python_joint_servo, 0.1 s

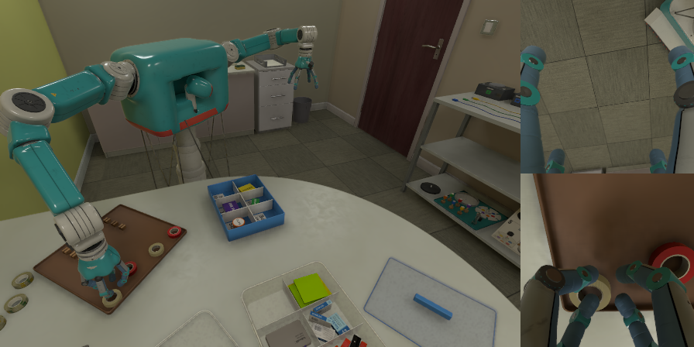R joints 59 85 -94 72 109 -54 -59, 401 -625 32, 0 -1 -100, 60 80 -1, 26, tips 0 -20 123, 20 0 124, 0 20 124, -20 0 123. L joints 36 94 -20 113 101 -99 123, 363 455 275, 0 0 -100, 0 -100 0, 126, tips 0 73 123, 73 0 123, 0 -73 123, -73 0 123. Torso joints 426. Base. Camera 937 -741 645, -47 68 -56, 82 57 0
right.servo_j([1.036, 1.485, -1.649, 1.263, 1.907, -0.935, -1.035])
right.gripper.move(0.026)
right.move_thumb(0.000, -0.020, 0.123)
right.move_index(0.020, 0.000, 0.124)
right.move_middle(0.000, 0.020, 0.124)
right.move_ring(-0.020, 0.000, 0.123)
left.servo_j([0.627, 1.643, -0.342, 1.977, 1.761, -1.734, 2.144])
left.gripper.move(0.126)
left.move_thumb(0.000, 0.073, 0.123)
left.move_index(0.073, 0.000, 0.123)
left.move_middle(0.000, -0.073, 0.123)
left.move_ring(-0.073, 0.000, 0.123)
torso.move(0.426)
base.move(0.000, 0.000, 0.000)

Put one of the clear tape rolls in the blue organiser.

right.servo_j([1.013, 1.464, -1.646, 1.241, 1.910, -0.916, -1.042])
right.gripper.move(0.016)
right.move_thumb(0.000, -0.015, 0.123)
right.move_index(0.014, 0.000, 0.123)
right.move_middle(0.000, 0.014, 0.123)
right.move_ring(-0.015, 0.000, 0.123)
left.servo_j([0.627, 1.644, -0.342, 1.977, 1.762, -1.733, 2.143])
